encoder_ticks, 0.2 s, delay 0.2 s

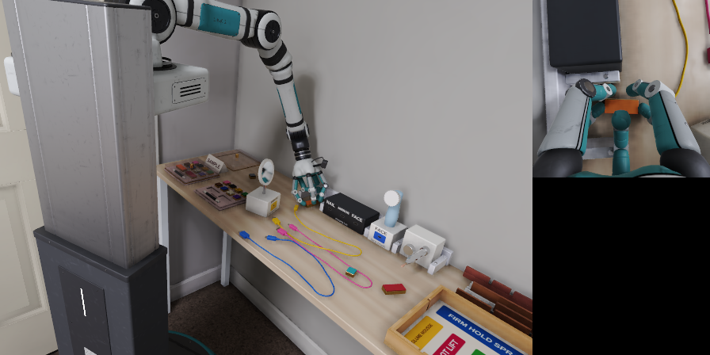R joints 18 87 64 135 -44 100, 565 -291 25, -22 -45 -87, -21 89 -40, 39, tips 0 -26 147, 25 -8 147, 21 29 146, 12 -17 93, -32 -12 146. Torso joints 929. Base. Camera -567 -613 625, 83 38 -42, 45 -89 9
2250,3036,2774,3584,1547,3185,39,0,-26,147,25,-8,147,21,29,146,12,-17,93,-32,-12,146,929,0,0,2048

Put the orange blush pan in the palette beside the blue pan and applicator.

2249,3028,2781,3584,1547,3186,24,0,-26,147,25,-8,147,16,24,144,12,-17,94,-26,-6,144,930,0,0,2048
